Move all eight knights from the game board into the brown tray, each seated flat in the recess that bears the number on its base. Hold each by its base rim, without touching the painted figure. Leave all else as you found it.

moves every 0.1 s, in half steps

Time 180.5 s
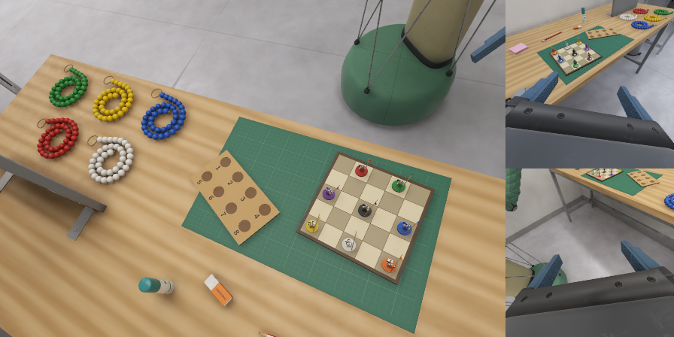C564 R471618474540552424415492449110e488676598 L584618336417543464472524593110e715677397

R502498502 L502496502
L488498495500498500500
L467500486502496498500
L445502475508488497500
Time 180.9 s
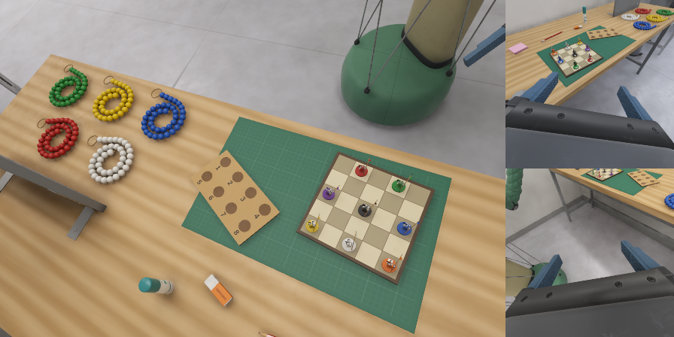C564 R471618474540552424415492449110e488676598 L579618334418544463470523593110e714676393

L434504468514478495490
L430506466516470493500
L434506468518466493500
R502496504 L438504470518466493500e446440400
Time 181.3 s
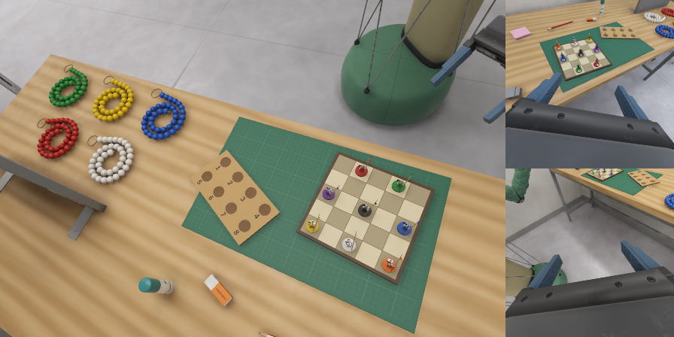C564 R471619474540552425415492449110e488676598 L565620326429553453452514587100e704668375

L440504468518466493500e446430400
L440504470519468491500
L440504470518468493500
L438504470518468493500
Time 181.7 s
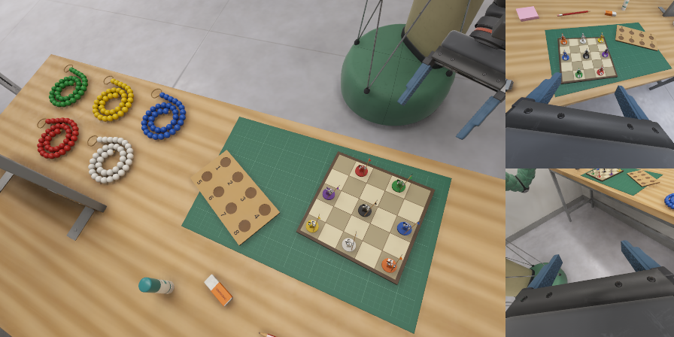C564 R471618474540552424415492449110e488676598 L552622319444563446433505574100e693654356

L438506470521466491500
L438506472519470491500e437382416
L434504470516472493500e441362420
L440502472512478495500e448368435
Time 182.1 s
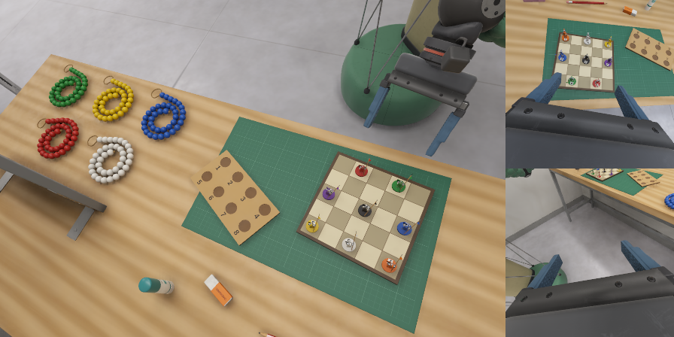C564 R471618474540552425415492449110e488676598 L539624313460573444419501559100e680632339

L449500477508486498500e459390453
L469500488e476430474
L486502495e487468489
L500500502500500500500e492488496
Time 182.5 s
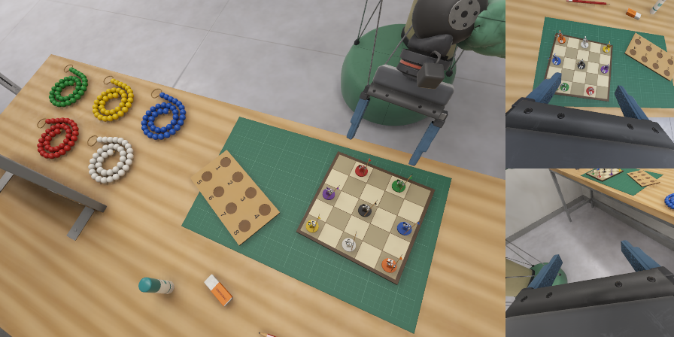C564 R471618474540552424415492449110e488676598 L533625310463574444417500556100e675618333

L502498502
hold
hold
L502496504
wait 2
L504494504
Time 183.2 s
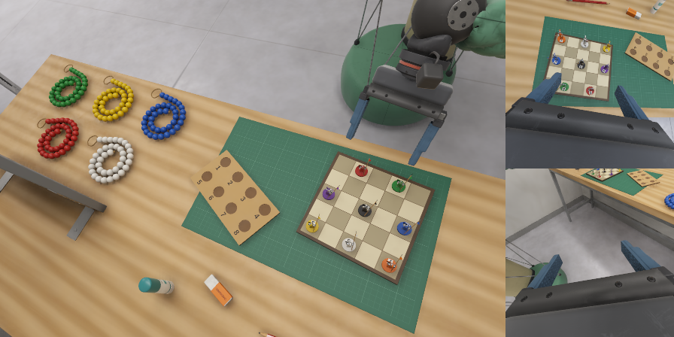C564 R471618474540552424415492449110e488676598 L533625310463574444417500556100e675618333

L504492506
hold
hold
L502496502
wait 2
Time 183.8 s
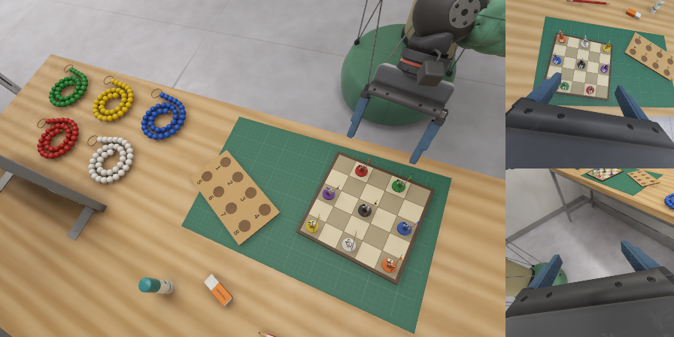C564 R471618474540552424415492449110e488676598 L533625310463574444417500556100e675618333

hold
hold
L516500495502502498460
L531504486508506495460
L541514481515510489460
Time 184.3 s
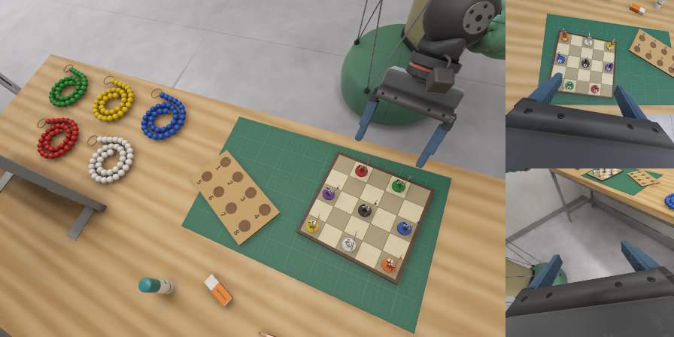C564 R471618474540552424415492449110e488676598 L537626308463577448418500558086e676623335

L543520481519512485460
L543530483523514481460
L539534486521512481473
L531536490517510485500
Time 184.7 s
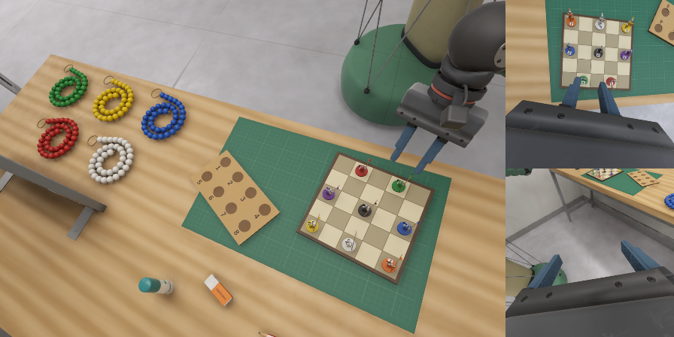C564 R471618474540552424415492449110e488676598 L545633304470588464424501565033e679629338

L522532493511506491500
L512522497
L506514500
L502506502500500500500
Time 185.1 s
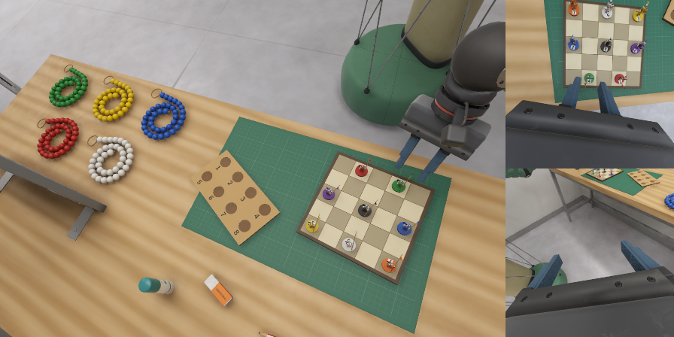C564 R471618474540552424415492449110e488676598 L547638303471590467425500566033e680632339

hold
L500498502
hold
L502496502
hold
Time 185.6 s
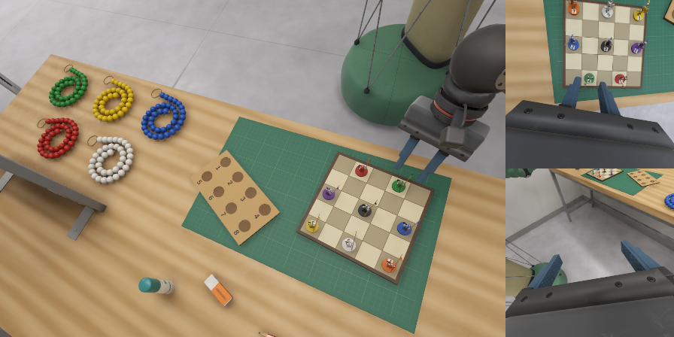C564 R471618474540552424415492449110e488676598 L547639303471590467425500566033e680632339

hold
hold
hold
L500496502
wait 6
L496508496
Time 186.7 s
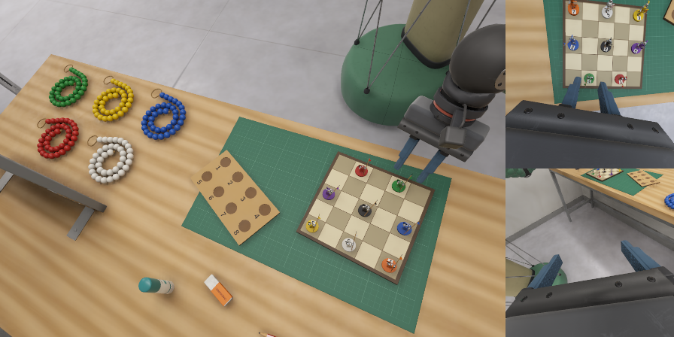C564 R471618474540552424415492449110e488676598 L547639303471590467425500566033e680632339

L491522491
L489532487
L489534489
L492528494e498486494
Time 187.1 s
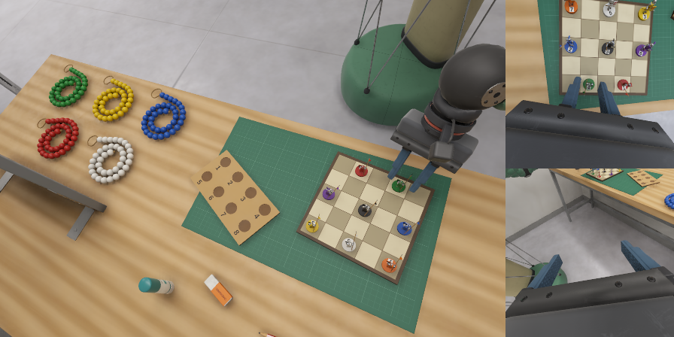C564 R471618474540552424415492449110e488676598 L545645300471590467425500566033e679632339

L496522498
L500514500
L502508502
L502502502
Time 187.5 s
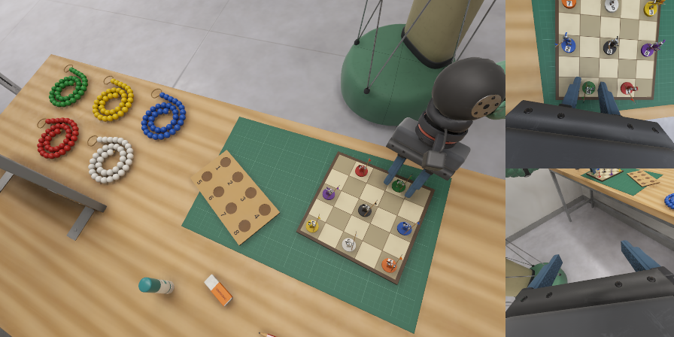C564 R471618474540552424415492449110e488676598 L544649300471590467425500566033e680632339

L502500502
L502498502500500500489
hold
hold
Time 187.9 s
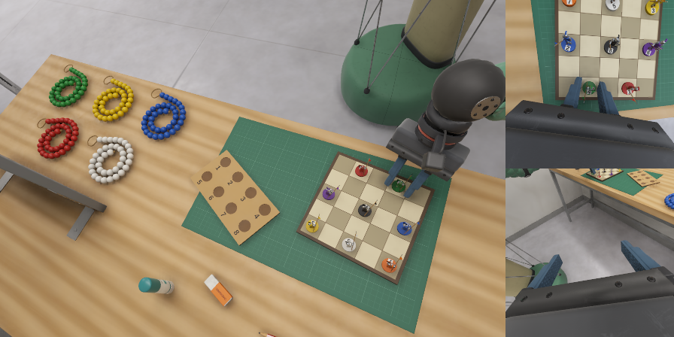C564 R471618474540552424415492449110e488676598 L544650300471590468425500566024e680632339

hold
hold
hold
L500472502
L496446502
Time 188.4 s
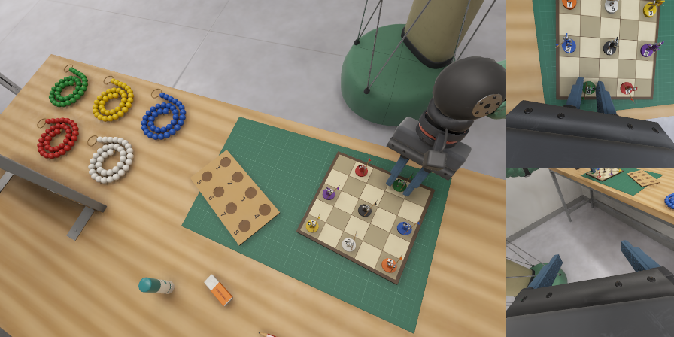C564 R471618474540552424415492449110e488676598 L544647300471590468425500566024e680631339

L476424501
L456424499
L448446497
L450476497
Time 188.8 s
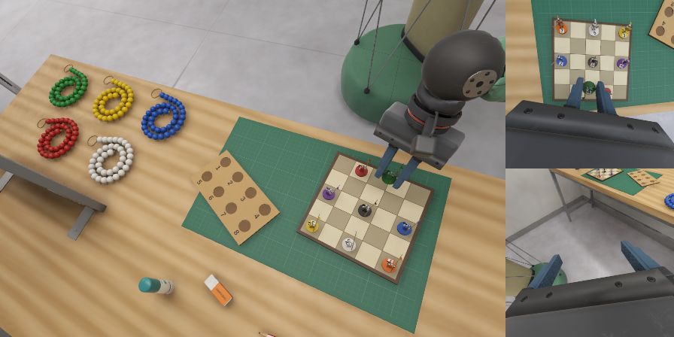C564 R470619474540552424415492449110e488676598 L535635299472590467425501566024e674616332

L452492497
L454494497
L454494495
L448494497e444314491
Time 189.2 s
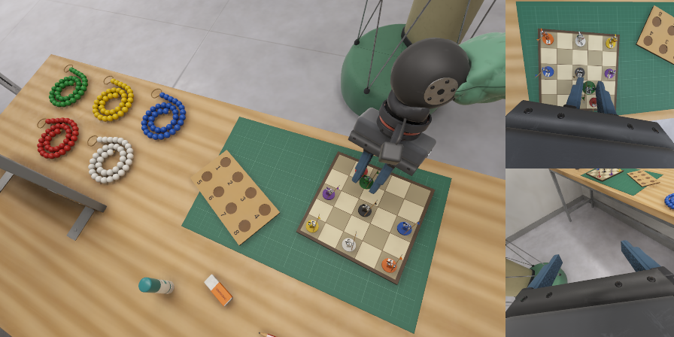C564 R471618474540552425415492449110e488676598 L525635297472590467425501566024e667590328

L444494497e426332495
L438496498e416360501
L426494495500502502500
L412496493
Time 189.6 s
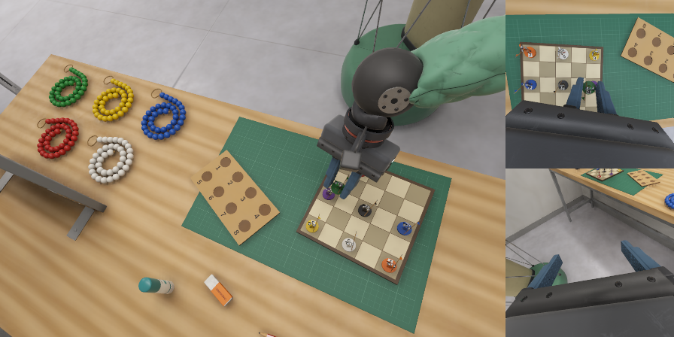C564 R471619474540552424415492449110e488676598 L511635296471590467425500567024e653562328

L398494492
L392496493500502500500
L390498493
L394500493e363474516
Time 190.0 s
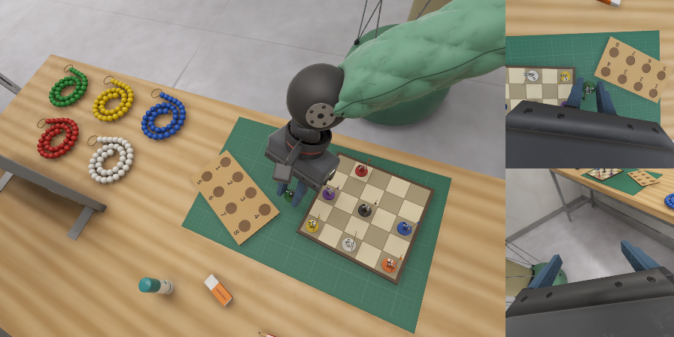C564 R470619474540552425415492449110e488676598 L488635293472590468426501567024e626545331

L412504495
L436510496
L462512498
L486510501
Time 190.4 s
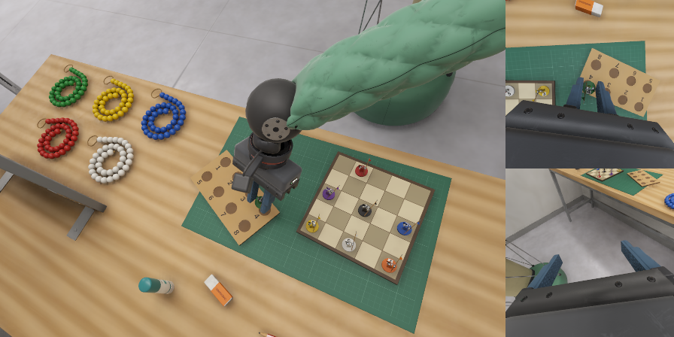C564 R471619474540552425415492449110e488676598 L476638292472590468426500567024e610543333

L500506502
L504502502
L502500502
hold
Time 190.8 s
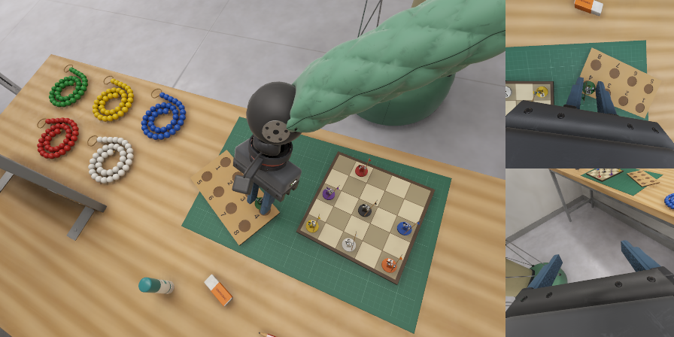C564 R471618474540552424415492449110e488676598 L476639292471590468426500567024e609544333

hold
hold
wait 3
L504494500
hold
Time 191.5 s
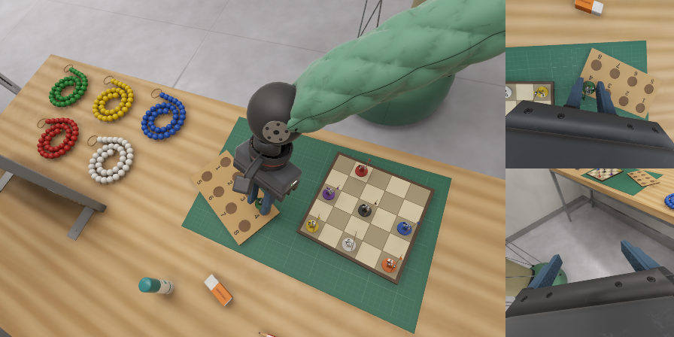C564 R471618474540552424415492449110e488676598 L476639292471590468426500567024e609544333

hold
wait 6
L500496504
hold
hold
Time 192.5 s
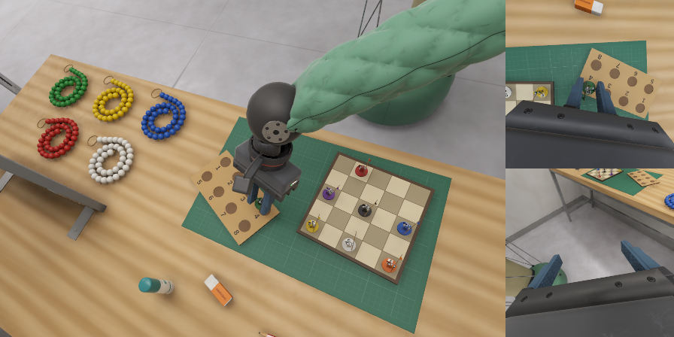C564 R471618474540552424415492449110e488676598 L476639292471590468426500567024e609544333

hold
L504512504506500496500
L504528506511500491500
L502536506515500485500
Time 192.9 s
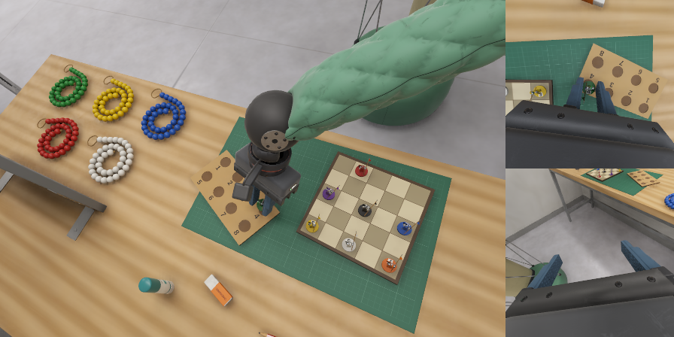C564 R471618474540552424415492449110e488676598 L476643293475593472426500567024e607545333

L500532506517500485500
L502526506515500489500
L504520504508500493500
L502512502504500496500
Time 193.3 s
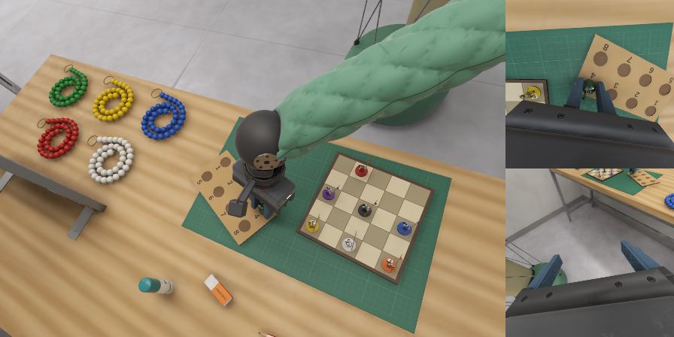C564 R471618474540552425415492449110e488676598 L476649293483597481426500567024e602548333

L500504502
L500500500494500506500
L500498500485500511500e498506498
L502496500481500517500
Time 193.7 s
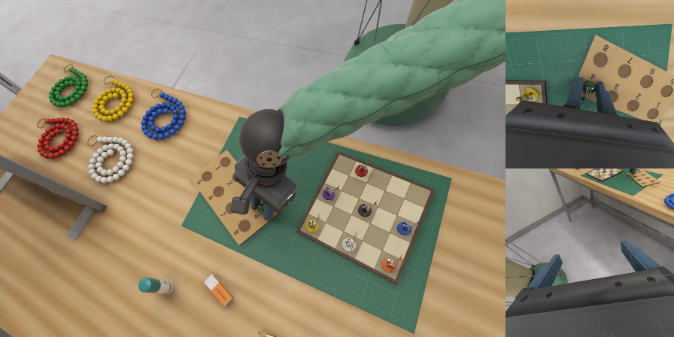C564 R471618474540552424415492449110e488676598 L476650293478594475426500567024e602549333

L500496500479500519509
L502496502485500513500
hold
hold
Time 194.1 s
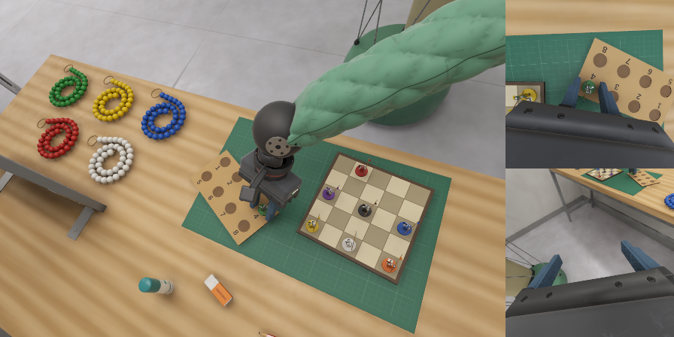C564 R471618474540552424415492449110e488676598 L476650293471590468426500567033e606547332

L500496502
hold
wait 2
L504472504
L509446509
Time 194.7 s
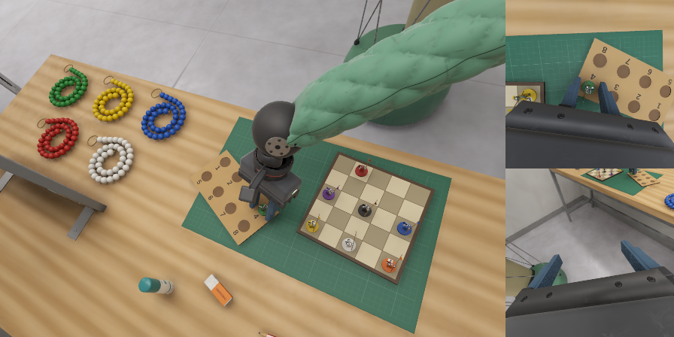C564 R471619474540552425415492449110e488676598 L476649293471590468426500567033e606547333

L525422516
L547418523500498500500
L574440533500490500500e566490494
L596474538500482500500e577504491
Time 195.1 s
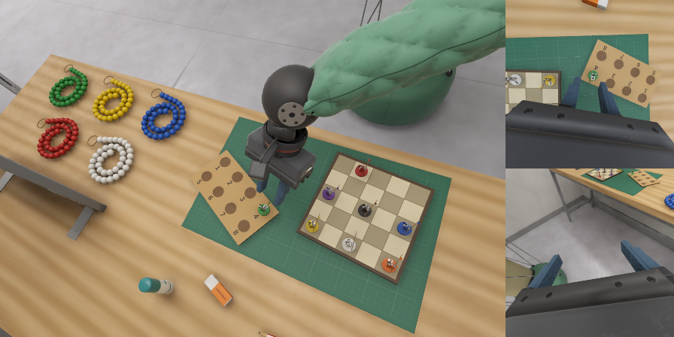C564 R471618474540552424415492449110e488676598 L484635297472590467424500565033e619542332

L610492539500476500500e583512491
L614498541500474500500e585520493
L610498541500474498500e583528493
L610498541500474498500
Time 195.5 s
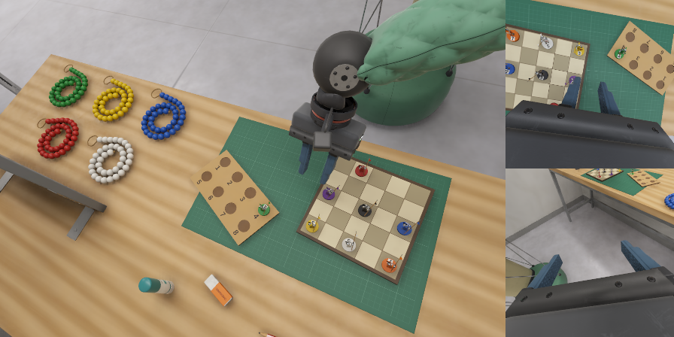C564 R471618474540552424415492449110e488676598 L506634305477590462414500552033e640547330

L602498538500480498500
L592500534500484498500
L578504529500488498500
L565510524
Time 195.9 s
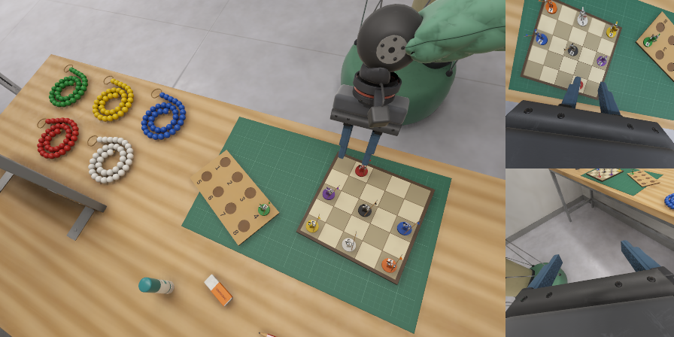C564 R471618474540552424415492449110e488676598 L525635312482590460409500541033e659561329

L543512517
L523512509
L510508503
L506506502
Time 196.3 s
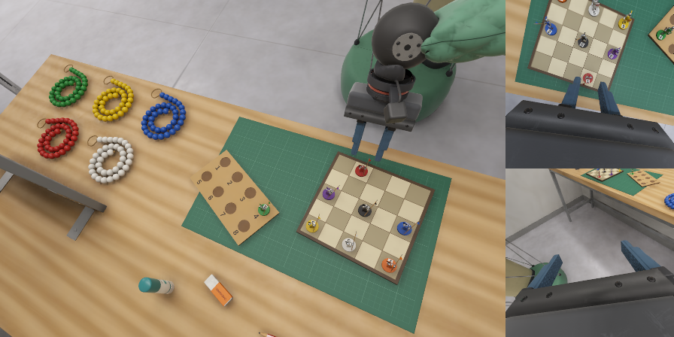C564 R471618474540552424415492449110e488676598 L530638314483590460408500540033e664569329

hold
hold
hold
hold
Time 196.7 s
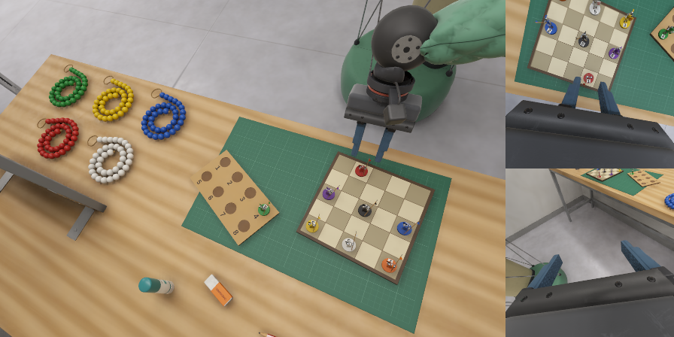C564 R471618474540552425415492449110e488676598 L530638314483590460408500540033e664569329

hold
L500508494
L497522486
L497530484
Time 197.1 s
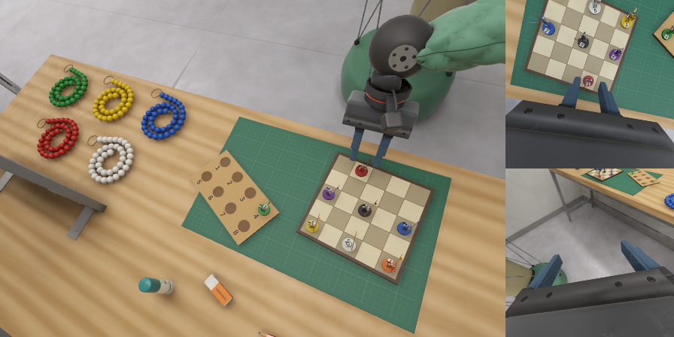C564 R471618474540552424415492449110e488676598 L529642312483590460408501540033e663569329

L497532486
L498528492
L500522496
L502512498
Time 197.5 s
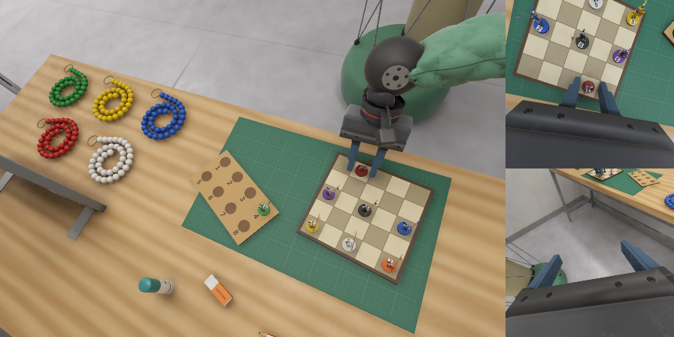C564 R471618474540552424415492449110e488676598 L528648310483590460408501540033e661568328

L504506500
L504502502
L504500502
hold
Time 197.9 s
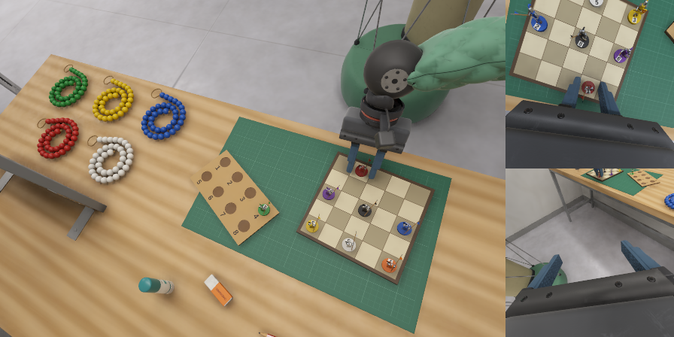C564 R471618474540552424415492449110e488676598 L528649310483590460408500540033e660568328

hold
L504496502500500500489
hold
hold
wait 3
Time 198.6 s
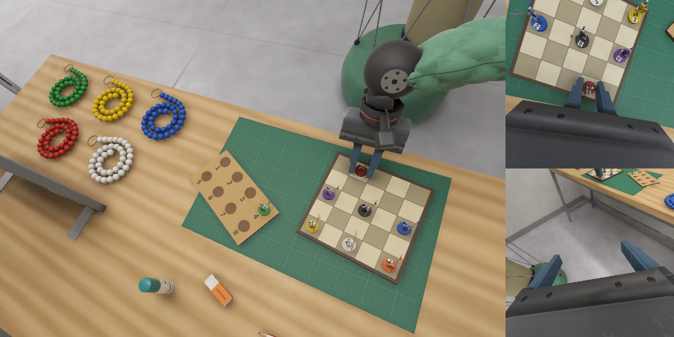C564 R471618474540552424415492449110e488676598 L528650310483590460408500540024e660568328

hold
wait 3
L506496500
hold
hold
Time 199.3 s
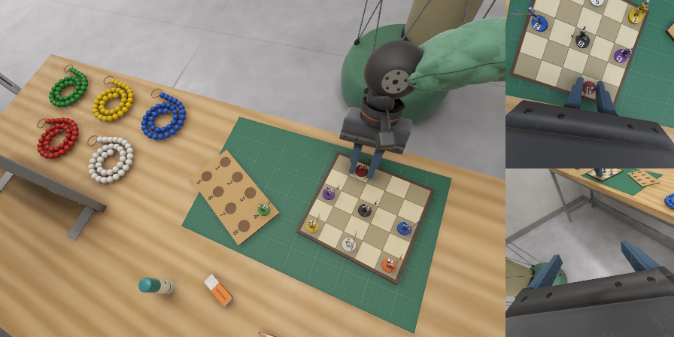C564 R471618474540552424415492449110e488676598 L528650310483590460408500540024e661569328

hold
L504472502
L502448502
L484426505
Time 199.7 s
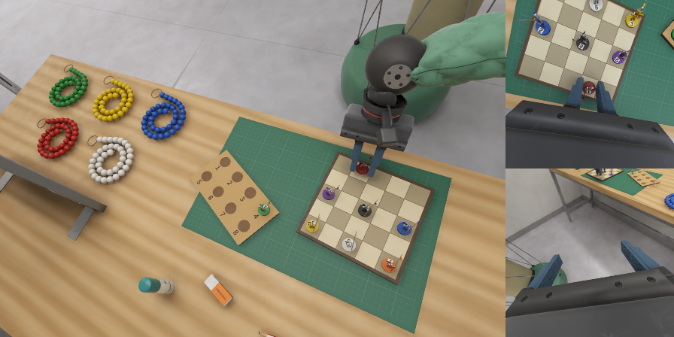C564 R471619474540552424415492449110e488676598 L528645309483590460408500540024e661568328

L463424508500502500500
L439444512500506500500
R500498504 L423474517500508500500
L411490519500512500500
